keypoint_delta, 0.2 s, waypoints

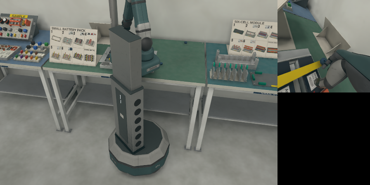R -160 968 1891, -3 100 -8, -33 7 94, 23, tips 15 19 124, 15 70 124, 7 44 74. Base. Camera 1947, -1 63 78, 100 1 0

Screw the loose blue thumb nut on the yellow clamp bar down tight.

R482501499505499495498499502t500500500i501500500m500500500 B500500501
